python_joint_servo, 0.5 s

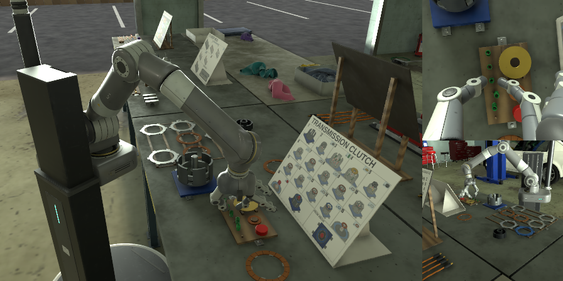R joints 96 38 12 85 -17 85 -70, 146 -550 902, 23 25 -94, 72 -69 0, 21, tips 0 -23 176, 30 124 157, 0 21 178, -30 125 157. Torso joints 672. Base. Camera -611 -1086 1601, 69 57 -45, 64 -77 0
arm.servo_j([1.680, 0.664, 0.208, 1.487, -0.293, 1.478, -1.220])
arm.gripper.move(0.021)
arm.move_thumb(0.000, -0.023, 0.176)
arm.move_index(0.030, 0.124, 0.157)
arm.move_middle(0.000, 0.021, 0.178)
arm.move_ring(-0.030, 0.125, 0.157)
torso.move(0.672)
base.move(0.000, 0.000, 0.000)

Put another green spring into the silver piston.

arm.servo_j([1.677, 0.679, 0.206, 1.488, -0.287, 1.457, -1.217])
arm.move_thumb(0.000, -0.024, 0.176)
arm.move_ring(-0.030, 0.124, 0.156)
